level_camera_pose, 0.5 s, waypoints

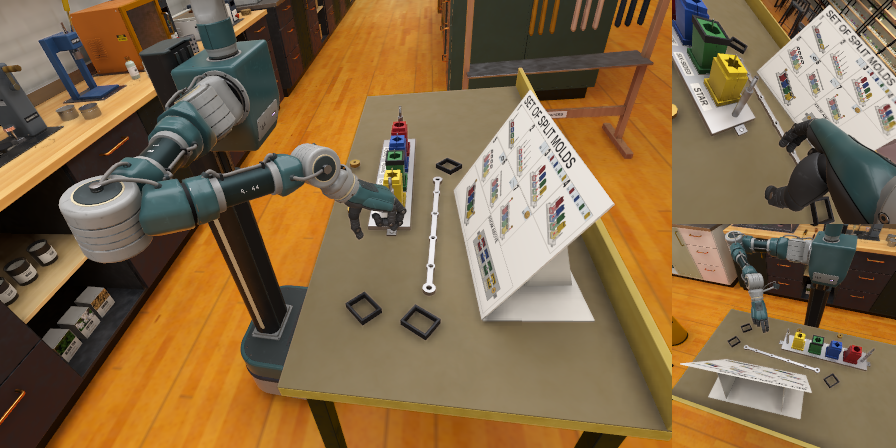R 9 528 629, 0 100 0, 95 0 30, 58, tips 15 10 124, 23 83 125, 7 83 125, -10 41 66, -21 40 59. Base. Camera 1481, -9 62 78, 99 14 0
R502632407500600500595500530058t500500500i500500500m500500500r500500500l500500500 B500500500

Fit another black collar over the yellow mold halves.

R492646375500600500584500554058l500500499
